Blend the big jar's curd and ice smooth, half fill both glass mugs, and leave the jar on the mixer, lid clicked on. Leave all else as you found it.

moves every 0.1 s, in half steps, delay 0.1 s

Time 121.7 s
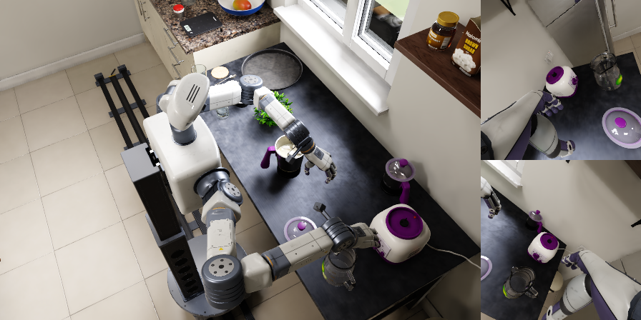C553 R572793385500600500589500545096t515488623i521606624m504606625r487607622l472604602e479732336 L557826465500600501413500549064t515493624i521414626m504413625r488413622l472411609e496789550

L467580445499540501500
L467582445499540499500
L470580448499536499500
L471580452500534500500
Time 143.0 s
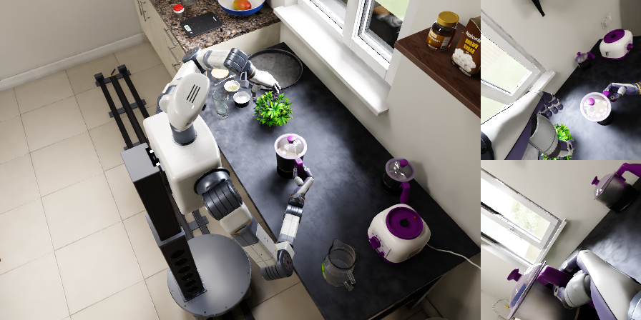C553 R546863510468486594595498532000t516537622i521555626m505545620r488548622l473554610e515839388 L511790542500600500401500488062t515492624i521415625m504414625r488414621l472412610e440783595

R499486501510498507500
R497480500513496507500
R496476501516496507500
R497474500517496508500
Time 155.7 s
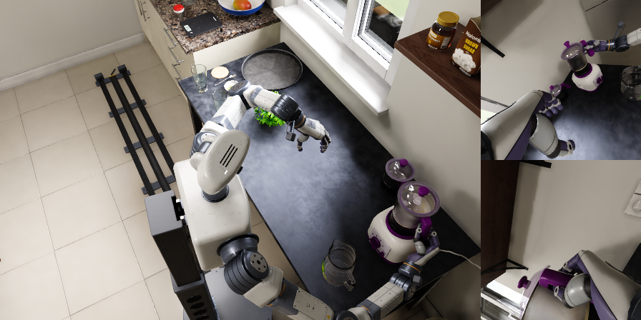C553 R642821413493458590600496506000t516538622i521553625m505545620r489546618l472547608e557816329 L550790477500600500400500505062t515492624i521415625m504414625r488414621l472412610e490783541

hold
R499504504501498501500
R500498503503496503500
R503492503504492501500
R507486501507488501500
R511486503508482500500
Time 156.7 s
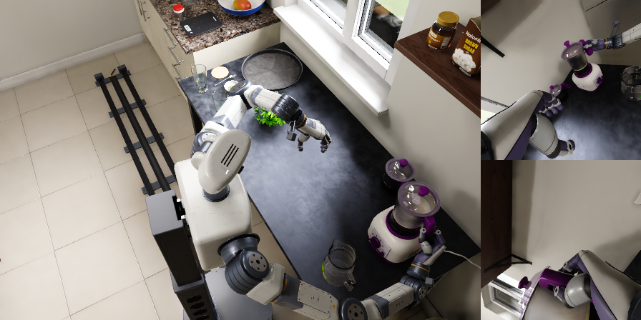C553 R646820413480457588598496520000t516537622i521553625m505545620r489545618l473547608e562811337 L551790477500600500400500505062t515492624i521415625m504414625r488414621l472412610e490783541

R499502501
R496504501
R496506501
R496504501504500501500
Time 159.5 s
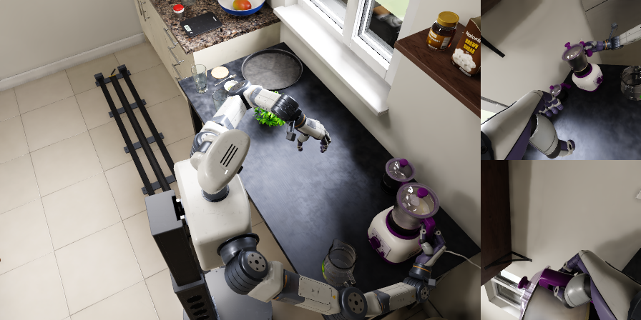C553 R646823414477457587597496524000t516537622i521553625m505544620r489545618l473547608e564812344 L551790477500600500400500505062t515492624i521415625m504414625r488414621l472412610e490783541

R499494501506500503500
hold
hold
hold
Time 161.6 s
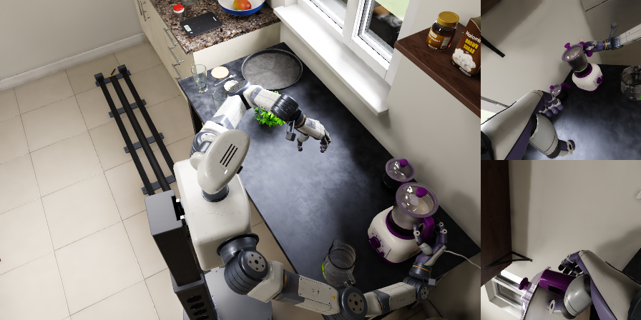C553 R646822414477457587597496524058t515509624i521584625m504581625r488580622l472583609e564812344 L550790477500600500400500505062t515492624i521415625m504414625r488414621l472412610e490783541

hold
R503504489493500499500
R505506474483498497500
R514502455474498495500
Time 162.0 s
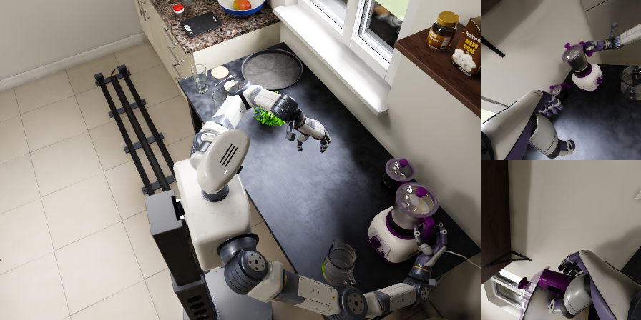C553 R646823412476461589597497524057t515510624i521583625m504583625r488583622l472585610e564811342 L550790477500600500400500505062t515492624i521415625m504414625r488414621l472412610e490783541

R516492443472496495500
R519486438470496496500
R518484439472494498500
R516486449475496498500
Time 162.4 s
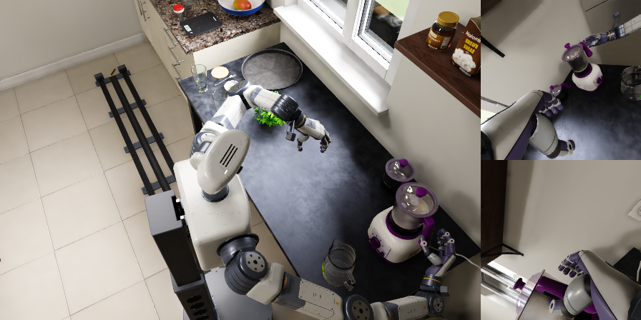C553 R649822401473479594596499527057t515510624i521583625m504583625r488583622l472585610e566803334 L550790477500600500400500505062t515492624i521415625m504414625r488414621l472412610e490783541

R512488462480496497500
R507494479
hold
hold
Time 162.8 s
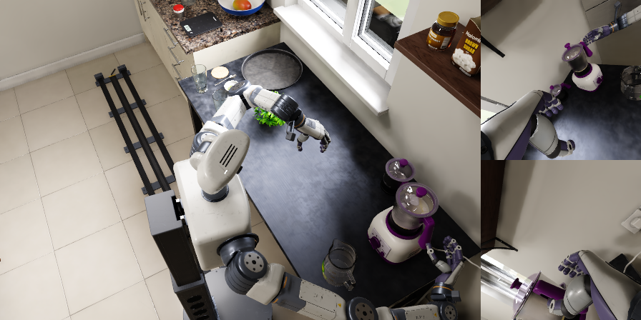C553 R651821396471488595596501529057t515510624i521583625m504583625r488583622l472585610e567800332 L550790477500600500400500505062t515492624i521415625m504414625r488414621l472412610e490783541

R500500503500500500500
hold
R500496500 L500496500
R500484500e501482499 L500484500e500484500
R500466500e500466497 L500466500e500468500
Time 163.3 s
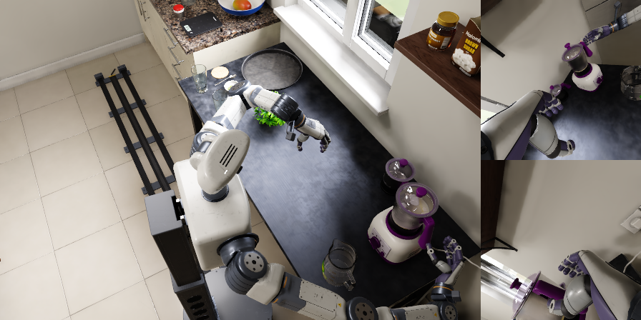C553 R651821396471488595596501529057t515510624i521583625m504583625r488583622l472585610e567800332 L550790477500600500400500505062t515492624i521415625m504414625r488414621l472412610e490783541

R500450500e500452497 L500450500e503452500
R499442499e498448490 L499442499e504448499
R499446499e498448493 L500446500e504450499
R500452500e500452497 L500452500e500452500
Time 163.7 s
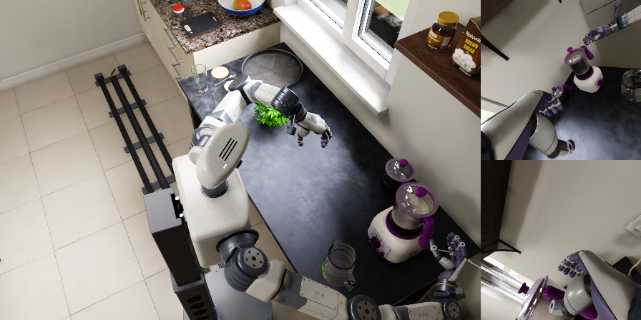C553 R651812396471488595596501529057t515510624i521583625m504583625r488583622l472585610e567791330 L550781477500600500400500505062t515492624i521415625m504414625r488414621l472412610e491775541

R500464500e500458506 L501462501e496458501
R501478501e502470513 L501476501e493468502
Re500486511 L500492500
hold
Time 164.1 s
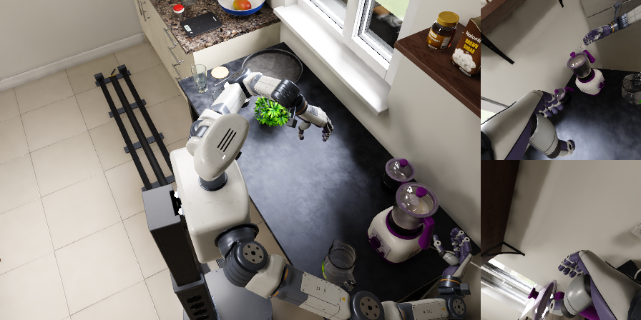C553 R651805396471488595596501529057t515510624i521583625m504583625r488583622l472585610e567783332 L551773477500600500400500505062t515492624i521415625m504414625r488414621l472412610e490766541

hold
hold
hold
R487502487496506501500t500506500i500495500m500495500r500495500l500496500
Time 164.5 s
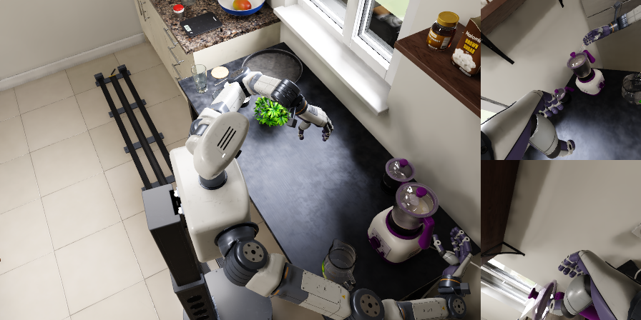C553 R651805396471488595596501529057t515510624i521583625m504583625r488583622l472585610e567783332 L551773477500600500400500505062t515492624i521415625m504414625r488414621l472412610e490767541

R473506473492512503500
R456508468484520504500t500505500i500495500m500495500r500495500
R446504472480522506500t500501500i500499500m500499500r500496500l500496499
R435502490473524507500t500514498i500493499m500496499
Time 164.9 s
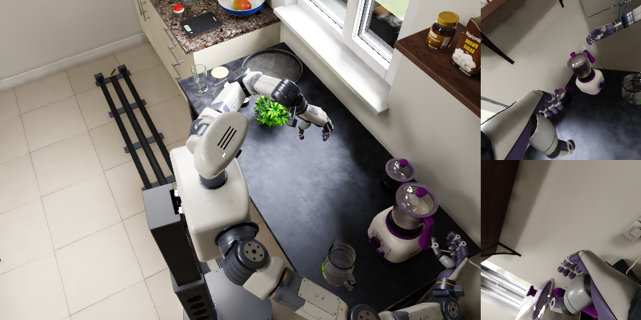C553 R646806392480494598598504520047t515516624i521578625m504577625r488578622l472581610e559780312 L551773477500600500400500505062t515492624i521415625m504414625r488414621l472412610e490767541

R434500511469522506500t500501500i500499500m500499500l500498500
R433506532465522505500t501516497i500491499m500494499
R437510542465522505500t500495501i500501501m500500501
R443516547466524506500
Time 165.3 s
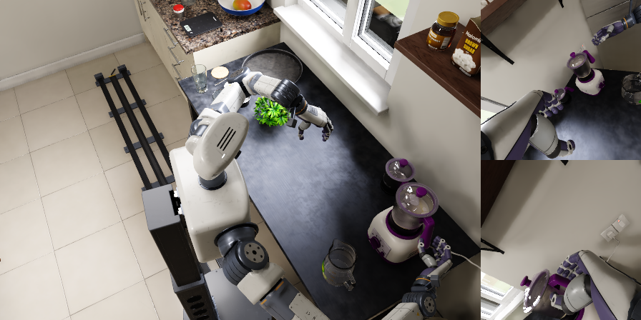C553 R636807393494511599599510505036t516523623i521573625m504575625r488576622l472578609e551775300 L550773477500600500400500505062t515492624i521415625m504414625r488414621l472412610e490767541

R447522549466526506500 L500500500
R453528552468528507500m500501500
R457530553468528507500t500499500e509530523
R461536554469528509500
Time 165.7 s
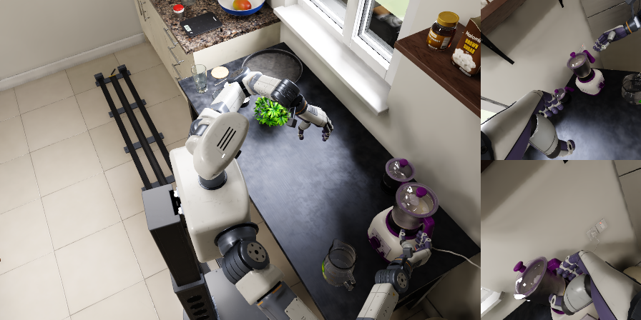C553 R626812402510533594598513485041t515519624i521575626m504575626r488576622l472578609e547778297 L550773477500600500400500505062t515492624i521415625m504414625r488414621l472412610e490767541

R463540556470530507500
R463548556472530509500
R463552556472532509500
R461558557470530510500e537548591
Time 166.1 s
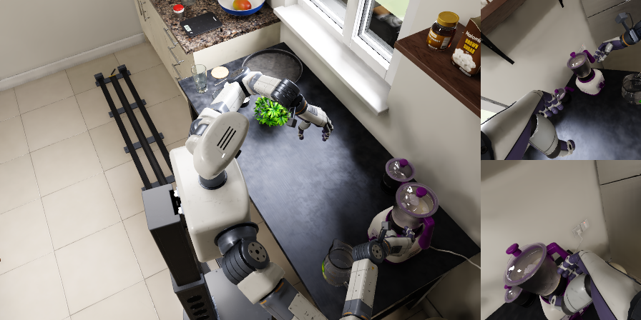C553 R618822413526553580591513461042t515518624i521575626m504576626r488576622l472578609e553788310 L550773477500600500400500505062t515492624i521415625m504414625r488414621l472412610e490767541

R458562557469530509500e534548603
R456566560468528507500e527548613
R454572559468528507500e517552620
R453576557468528507500e509550626
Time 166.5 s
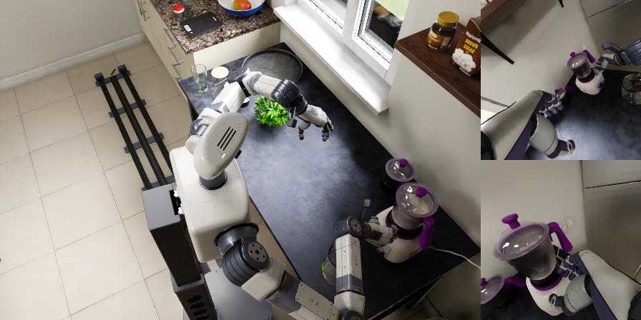C553 R611832422536568564583509444042t515518624i521575626m504576626r488576622l472578609e558795325 L550773477500600500400500505062t515492624i521415625m504414625r488414621l472412610e490766541

R454578553466528506500e500546626
R457576547466526506500e490540625
R461576543465528505500e482536622
R469572532466528503500e475530615
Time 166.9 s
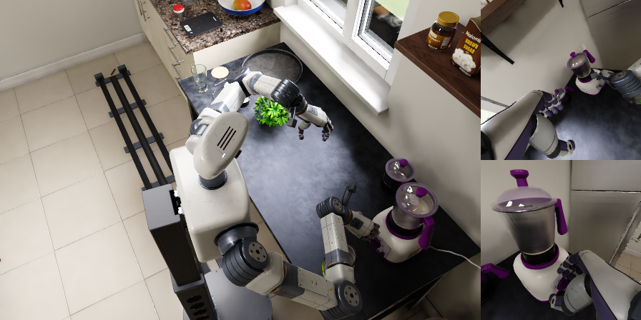C553 R602849433543582538569497428042t515518624i521575626m504576626r488576622l472578609e557806354 L550773477500600500400500505062t515492624i521415625m504414625r488414621l472412610e490766541

R479570521469528500500e470524605
R494560506469528498500
R507552493469528495500
R520540477470528490500
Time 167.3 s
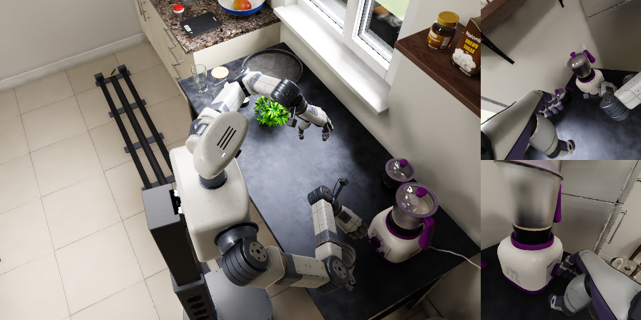C553 R599862435548587511555480419042t515518624i521575626m504576626r488576622l472578609e551810373 L550773477500600500400500505062t515492624i521415625m504414625r488414621l472412610e490766541

R529532467472528489500
R531518463476522488500
R526508467480516489500
R517502477487510493500
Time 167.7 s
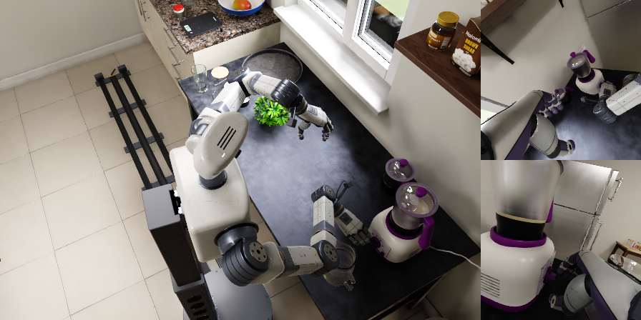C553 R604868428554583487539462416042t515518624i521575626m504576626r488576622l472578609e548810382 L550773477500600500400500505062t515492624i521415625m504414625r488414621l472412610e490766541

hold
hold
hold
hold
hold
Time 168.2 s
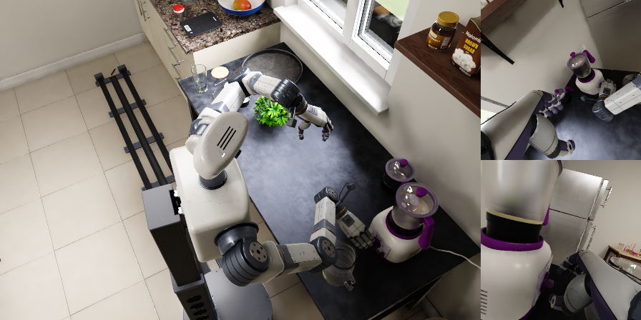C553 R605868426555582482535458416042t515518624i521575626m504576626r488576622l472578609e548809384 L550773477500600500400500505062t515492624i521415625m504414625r488414621l472412610e490766541

R503502500
R504506501
hold
R501502501
hold
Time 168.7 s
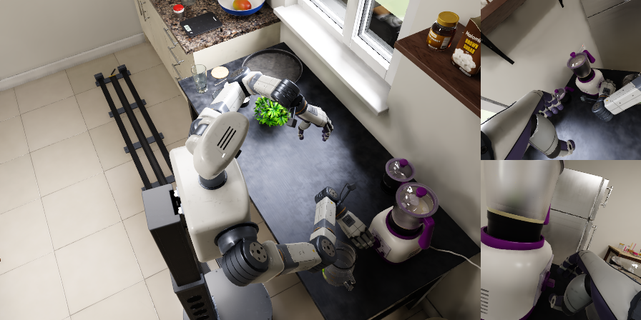C553 R606868426555582482535458416042t515518624i521575626m504576626r488576622l472578609e547809384 L550773477500600500400500505062t515492624i521415625m504414625r488414621l472412610e490766541

hold
R506508497t500502500i500498500m500499500r500498500l500498500
R511516494t501512499i500493499m500496499r500494500l500494500
R515526493t500505500i500494500m500494500l500496500
R515526493t499503500m500495500r500496500l500496500
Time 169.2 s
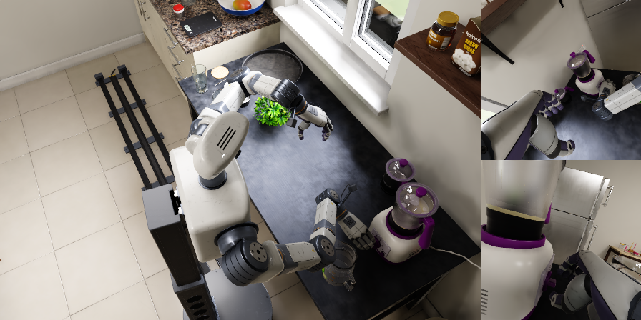C553 R608871425555582482535458416030t516526624i521569625m504572625r488571622l472573609e546810385 L550773477500600500400500505062t515492624i521415625m504414625r488414621l472412610e490766541

R514522494t500512497i500492498m500496499
R511516497t500499500i500499500m500499500
Rt500497501i500502500
hold
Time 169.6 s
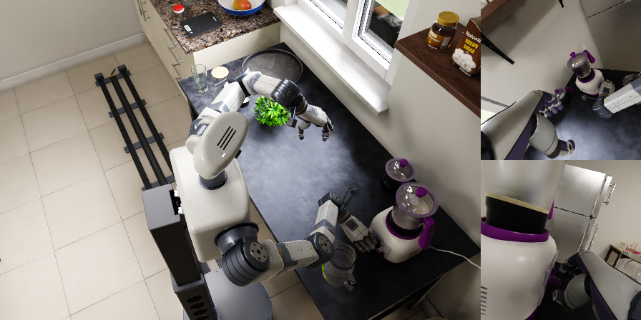C553 R610874425555582481535458416026t515527624i521567625m504569625r488569622l472572609e545810388 L550773477500600500400500505062t515492624i521415625m504414625r488414621l472412610e490766541

R500500500
Rt500505500i500496500m500495500r500495500l500495500
hold
Rt500505500m500494500r500495500l500494500
Rt500501500m500498499r500495500l500495500
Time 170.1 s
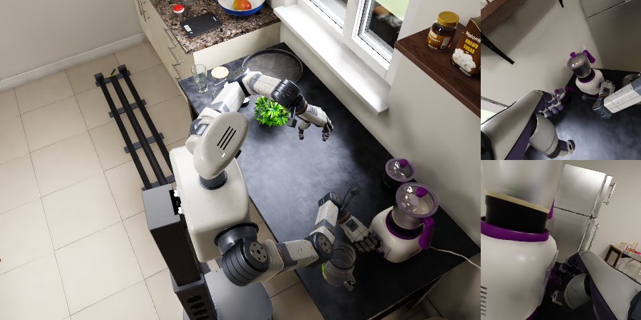C553 R610874424555581481535458416022t515529624i521565625m504567626r488565622l472567609e545810388 L550773477500600500400500505062t515492624i521415625m504414625r488414621l472412610e490766541

Rt500506498i500498499m500497498
hold
Rm500497499
Rt500501500
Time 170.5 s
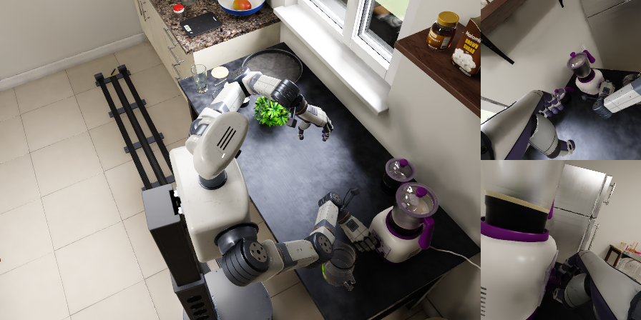C553 R610874424555581481535457416016t515534623i521563624m504567625r488561622l472563609e545810388 L550773477500600500400500505062t515492624i521415625m504414625r488414621l472412610e490766541

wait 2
R500500500504500501500
R500500500510500504500
R503498497517500508500
R503496497523500511500e528498452
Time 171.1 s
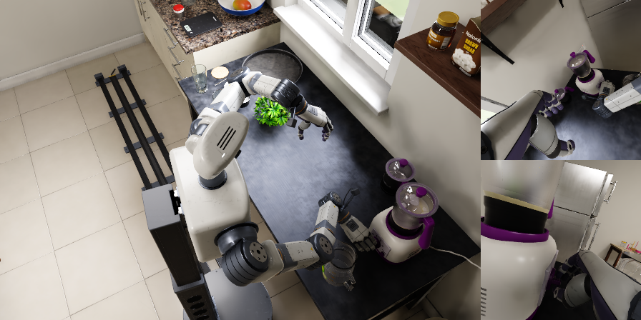C553 R610874424554583485535461415016t515534623i521563624m504567626r488561622l472563609e547810384 L550773477500600500400500505062t515492624i521415625m504414625r488414621l472412610e490766541

R504494493527500515500
R504494493531500517500t501502499i500499500
R506494491531500517500t501504499m500496499
R506494491531500517500t501506498i500497500m500495499r500499500l500499500
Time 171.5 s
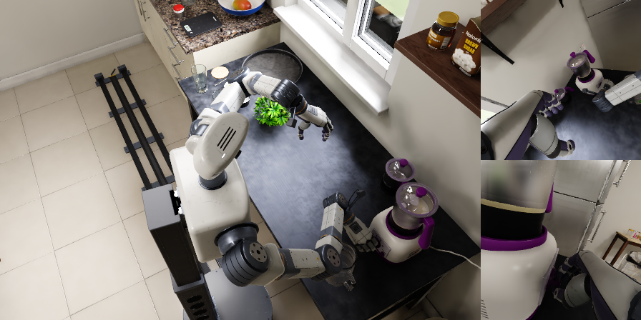C553 R610874424546589498538478410016t515533623i521563624m504567625r488561622l472563609e551810376 L550773477500600500400500505062t515492624i521415625m504414625r488414621l472412610e490767541

R506494489530500515500t501507498
R506494489530500515500t501507498i500496499m500496499r500498500l501498500
R507496487531500517500t501507498i500496499m500497499
R507498487531500517500t500507498i500495499
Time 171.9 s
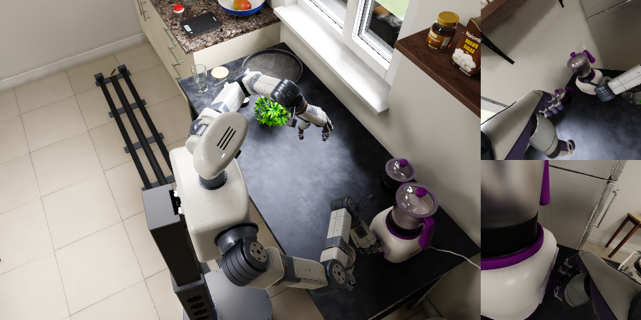C553 R611873423537591517539501408009t516537622i521561624m504562625r488560622l472562609e553810364 L550773477500600500400500505062t515492624i521415625m504414625r488414621l472412610e490767541

R507500487531500517500t501510497m500497499r500499500l500499500e502498446
R508500486531500514500t501512496i500495498m500497499r500499500e501498448
R508502486530500515500t501512496i500494498m500497499l500499500e498498451
R505506486530500515500t502512496i500492498m500497500r500499500l500499500e495502453
